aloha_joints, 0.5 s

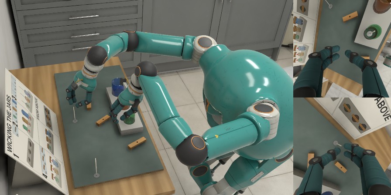R joints 116 53 -56 83 -112 99 -82, 672 -154 104, 39 -9 -92, 63 -70 33, 7, tips 0 -12 145, 12 12 146, -12 11 147. L joints 123 50 -57 104 -97 95 -88, 539 11 137, 34 -17 -93, -93 -20 -31, 12, tips 0 16 146, 12 -14 147, -12 -14 147. Torso joints 306. Camera 784 960 1040, -26 -73 -64, -95 31 4
[2.150, 0.866, -1.003, 1.822, -1.685, 1.663, -1.541, 0.10, 0.000, 0.016, 0.146, 0.012, -0.014, 0.147, -0.012, -0.014, 0.147, 2.024, 0.922, -0.977, 1.455, -1.952, 1.721, -1.440, 0.06, 0.000, -0.012, 0.145, 0.012, 0.012, 0.146, -0.012, 0.011, 0.147, 0.306]

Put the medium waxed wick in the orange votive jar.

[2.081, 1.037, -0.993, 1.722, -1.763, 1.621, -1.601, 0.10, 0.000, 0.016, 0.145, 0.012, -0.013, 0.147, -0.012, -0.014, 0.147, 2.024, 0.922, -0.977, 1.455, -1.952, 1.721, -1.440, 0.06, 0.000, -0.013, 0.145, 0.012, 0.012, 0.146, -0.012, 0.012, 0.147, 0.306]
